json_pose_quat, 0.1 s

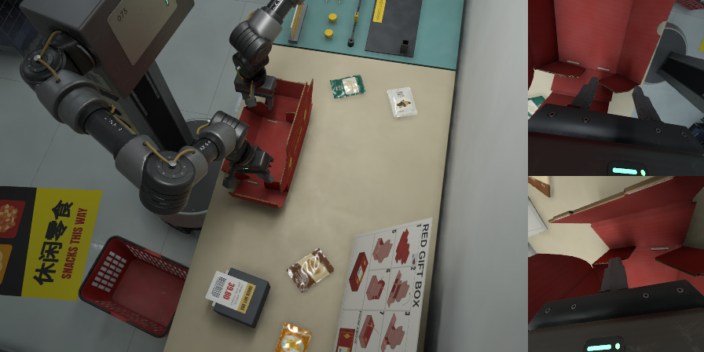R 508 -131 78, 43 8 -90, -88 -18 -44, 0. L 375 65 106, 1 0 -100, -98 -19 0, 62. Base. Camera 838 -539 1288, -26 31 -91, 88 47 -9
{"right": {"position": [0.508, -0.131, 0.078], "rotation": [0.173, -0.755, 0.616, -0.143], "gripper": 0.000}, "left": {"position": [0.375, 0.065, 0.106], "rotation": [0.000, 0.773, -0.635, 0.004], "gripper": 0.062}, "base": [0.000, 0.000, 0.000]}

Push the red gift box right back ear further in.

{"right": {"position": [0.509, -0.132, 0.074], "rotation": [0.170, -0.755, 0.617, -0.142]}, "left": {"position": [0.364, 0.071, 0.105], "rotation": [0.001, 0.773, -0.635, 0.000]}}
